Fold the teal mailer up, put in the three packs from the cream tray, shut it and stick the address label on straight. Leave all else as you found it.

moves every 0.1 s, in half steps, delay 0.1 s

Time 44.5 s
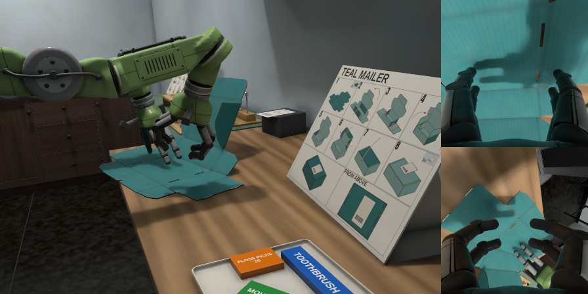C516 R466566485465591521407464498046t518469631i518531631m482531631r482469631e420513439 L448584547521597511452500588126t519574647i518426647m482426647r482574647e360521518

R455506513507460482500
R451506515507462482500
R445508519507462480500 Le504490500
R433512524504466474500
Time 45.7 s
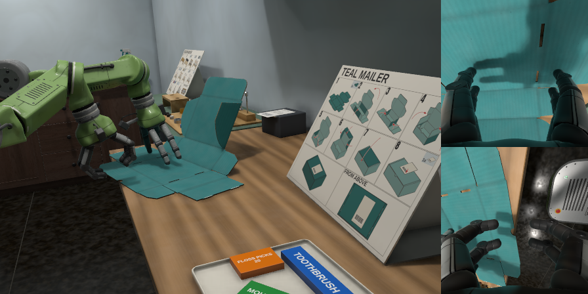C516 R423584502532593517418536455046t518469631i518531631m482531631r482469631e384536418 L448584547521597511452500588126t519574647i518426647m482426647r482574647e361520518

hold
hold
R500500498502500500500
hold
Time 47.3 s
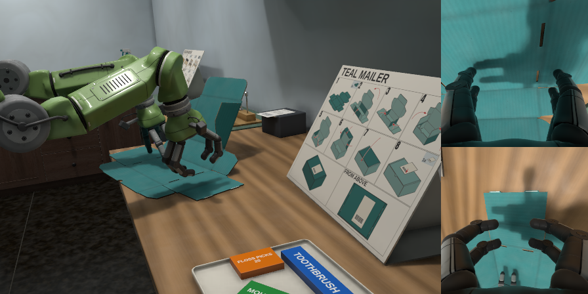C516 R485578487521596516422527444046t518469631i518531631m482531631r482469631e407532437 L448584547522597511452500588126t519574647i518426647m482426647r482574647e360520518

R600512558 L500498492502500498500
R594516575e592472563 L512490457505502490500e496500496
R586520573 L519484421511504479500
R555532551 L511484415514504473500
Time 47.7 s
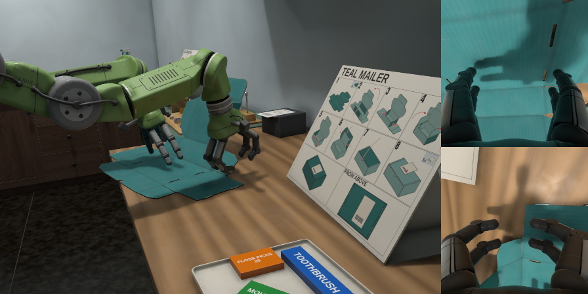C516 R506583501521597516422526443046t518469631i518531631m482531631r482469631e427526450 L451582538529594515454500589126t519574647i518426647m482426647r482574647e356521514

R520542527 L494486430514504471500
R499536510 L473492451514502471500
R492518502 L458498466512500471500
R490508497 L452502475512500471500
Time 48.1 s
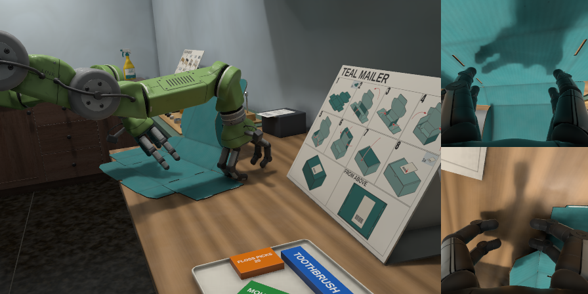C516 R509589504522596516422527444046t518469631i518531631m482531631r482469631e431525453 L448580528546586524455499589126t519574647i518426647m482426647r482574647e344523512

R486504493 L457504480512502473500
R481502487e492504494 L473502488509502483500e450514507
R477502485e479512485 L490500495504500494500
R475502483e475520483
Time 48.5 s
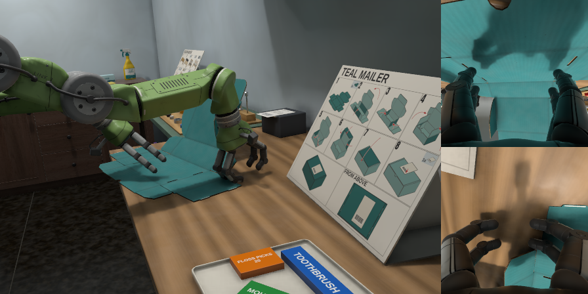C516 R505590502522596516422528444046t518469631i518531630m482530630r482469631e426527450 L441580524559575529455500589126t519574647i518426647m482426647r482574647e328526513

R475502481e475518483
R475502481m500502501e477514483 L498500500
R473502482e477516483
R473502482m500503501
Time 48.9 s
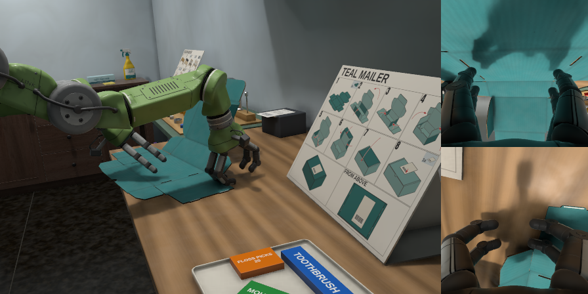C516 R501590499522596516422528444046t518469631i518531630m482529630r482469631e422530448 L441580524559576529455500589126t519574647i518426647m482426647r482574647e328526513

R475502481
hold
Rm500504501
R504494502
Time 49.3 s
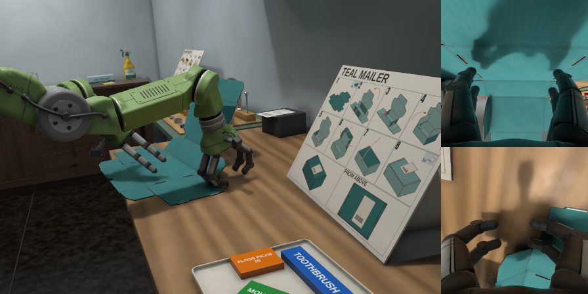C516 R497590496522596516422528444046t518469631i518531630m482530630r482469631e418532445 L441580524559576529455500589126t519574647i518426647m482426647r482574647e328526513

R512480505m500504502
R529454510m500501501
R539438510500504502500m500499500
R528452506505524514500m500498499
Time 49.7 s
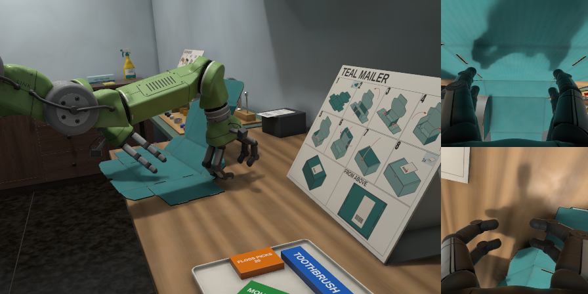C516 R503582498522596516421527445046t518469631i518531630m482533632r482469631e424528448 L441580524559576529455500589126t519574647i518426647m482426647r482574647e328526513

R512478503510546527500
R506492502510556535500
R506494502512558537500
R504492502512558535500
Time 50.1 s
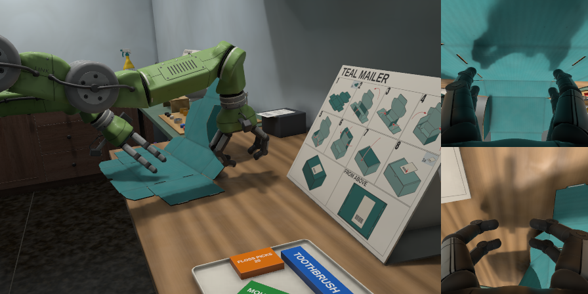C516 R505579499507598517404511476046t518469631i518531630m482532631r482469631e432521450 L441580524559576529455500589126t519574647i518426647m482426647r482574647e328526513

R504492500512558535500
R504494500512558535500
R504494500512558535500
R502494500512558535500
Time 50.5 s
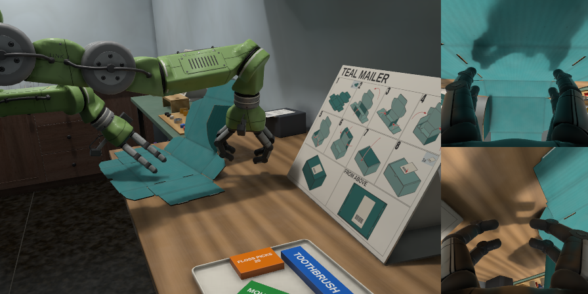C516 R506578500488595529405481526046t518469631i518531630m482532631r482469631e443511450 L441580524559576529455500589126t519574647i518426647m482426647r482574647e328526513

R502494502512558535500
R502494500512558535500
R502494500510558535500
R502494500512558535500e513504481 Le502498500
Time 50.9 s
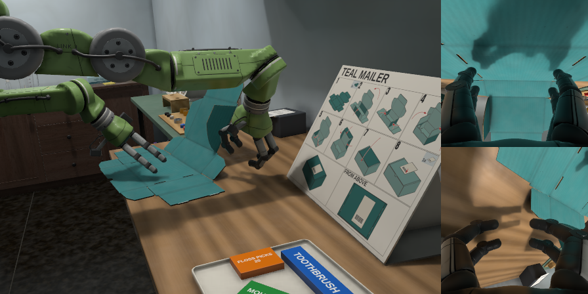C516 R506577500480587544434454560046t518469631i518531630m482532631r482469631e448507447 L441580524559576529455500589126t519574647i518426647m482426647r482574647e328526513

R502494500512558535500
R500496500512558535500
R502494500512558535500e491512479
R500496500512558535500e483530477
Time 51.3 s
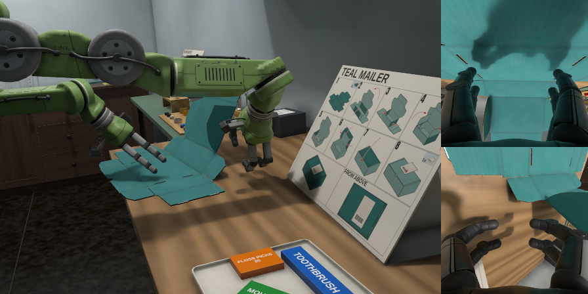C516 R507576501481577561481436575046t518469631i518531630m482532631r482469631e447509442 L441580524558576529455500589126t519574647i518426647m482426647r482574647e328525513

R500496502512558535500
R498496502512558535500
R498494502512554533500
R498498500507534520500
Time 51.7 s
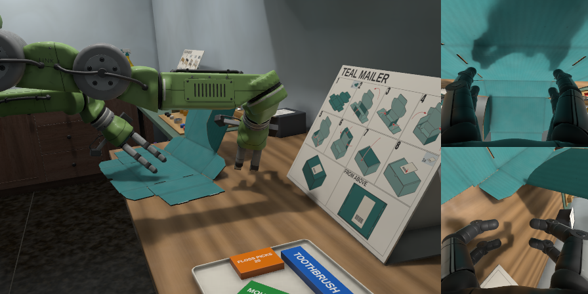C516 R508575502489568572525432569046t518469631i518531630m482532631r482469631e442513439 L441580524558576529455500589126t519574647i518426647m482426647r482574647e328526513

hold
R500498500
hold
R498500504504500500500 L500502500
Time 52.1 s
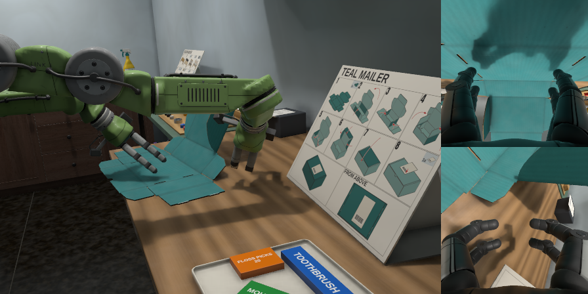C516 R508575502493566574535432564046t518469631i518531630m482532631r482469631e440515437 L441580524558576529455500589126t519574647i518426647m482426647r482574647e328526513

R507504524514498501500 L498512496500498500500
R517508543522494501500 L498524494
R515508555522494499500 L500528496
R505508558518496499500 L500528498
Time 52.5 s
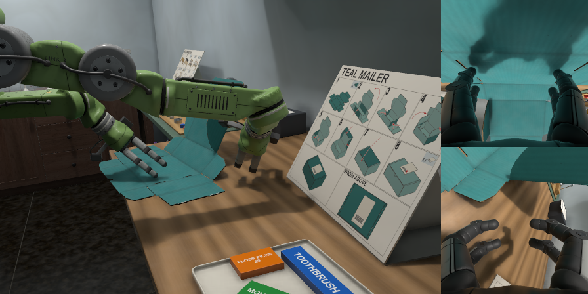C516 R511576510490556582534424556046t518469631i518531630m482532631r482469631e448513440 L442585523558576530454500589126t519574647i518426647m482426647r482574647e329527513

R491504559512498499500 L496526500
R479500557 L492532500
R475500558 L492534502t501497501
R477502559
